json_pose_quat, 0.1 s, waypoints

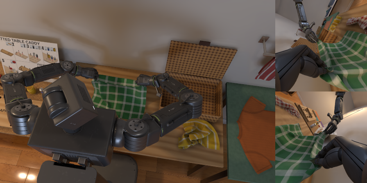R 509 -168 197, 31 30 -90, -10 95 29, 0, tips 13 32 105, 17 42 106, 7 41 106, -10 38 102, -23 40 92. L 510 103 197, 31 -31 -90, 11 95 -29, 0, tips 10 -32 105, 17 -40 105, 2 -41 106, -11 -38 102, -24 -40 92. Base. Camera -160 -248 1420, 45 6 -89, 14 -99 1
{"right": {"position": [0.509, -0.168, 0.197], "rotation": [0.165, -0.023, 0.974, 0.151], "gripper": 0.000, "thumb": [0.013, 0.032, 0.105], "index": [0.017, 0.042, 0.106], "middle": [0.007, 0.041, 0.106], "ring": [-0.010, 0.038, 0.102], "little": [-0.023, 0.040, 0.092]}, "left": {"position": [0.510, 0.103, 0.197], "rotation": [0.166, 0.028, 0.973, -0.155], "gripper": 0.000, "thumb": [0.010, -0.032, 0.105], "index": [0.017, -0.040, 0.105], "middle": [0.002, -0.041, 0.106], "ring": [-0.011, -0.038, 0.102], "little": [-0.024, -0.040, 0.092]}, "base": [0.000, 0.000, 0.000]}

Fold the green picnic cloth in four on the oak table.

{"right": {"position": [0.543, -0.168, 0.169], "rotation": [0.172, -0.023, 0.974, 0.147], "thumb": [0.016, 0.061, 0.090], "index": [0.016, 0.027, 0.099], "middle": [0.004, 0.033, 0.101], "little": [-0.023, 0.041, 0.092]}, "left": {"position": [0.544, 0.103, 0.169], "rotation": [0.172, 0.027, 0.973, -0.149], "thumb": [0.016, -0.060, 0.091], "index": [0.016, -0.026, 0.099], "middle": [0.004, -0.033, 0.102], "little": [-0.023, -0.041, 0.092]}}
